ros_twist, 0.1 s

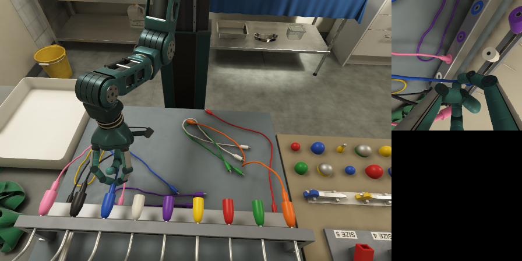R 581 -133 994, 65 0 -76, 76 -1 65, 16, tips 0 30 107, 9 5 147, -8 4 147. Base. Camera 821 68 1526, -61 0 -79, -3 100 3

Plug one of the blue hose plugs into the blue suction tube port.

twist: {linear: {x: 0.010, y: 0.001, z: 0.003}, angular: {x: 0.00, y: 0.00, z: 0.00}}
gripper: {position: 0.021}
thumb: {thumb_x: 0.000, thumb_y: -0.001, thumb_z: -0.010}
index: {index_x: 0.000, index_y: 0.000, index_z: 0.000}
middle: {middle_x: 0.000, middle_y: 0.000, middle_z: 0.000}
cmd_vel: {linear: {x: 0.000, y: 0.000}, angular: {z: 0.00}}
